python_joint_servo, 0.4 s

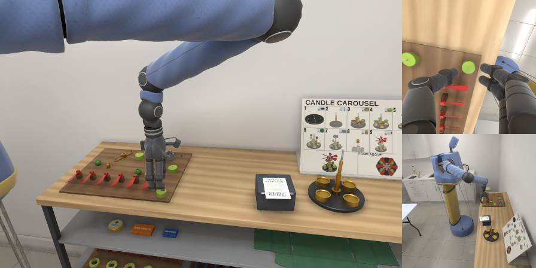R joints 87 36 -117 116 -65 -15 -34, 602 -159 73, 1 -1 -100, -93 -37 0, 46, tips 0 -35 177, 15 33 178, -15 34 179. Torso joints 903. Base. Camera -93 -703 638, 80 43 -41, 45 -89 -5
arm.servo_j([1.522, 0.624, -2.047, 2.025, -1.133, -0.263, -0.595])
arm.gripper.move(0.046)
arm.move_thumb(0.000, -0.035, 0.177)
arm.move_index(0.015, 0.033, 0.178)
arm.move_middle(-0.015, 0.034, 0.179)
torso.move(0.903)
base.move(0.000, 0.000, 0.000)

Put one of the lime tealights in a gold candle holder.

arm.servo_j([1.478, 0.609, -2.055, 1.982, -1.105, -0.290, -0.625])
arm.move_thumb(0.000, -0.035, 0.176)
arm.move_index(0.015, 0.034, 0.178)
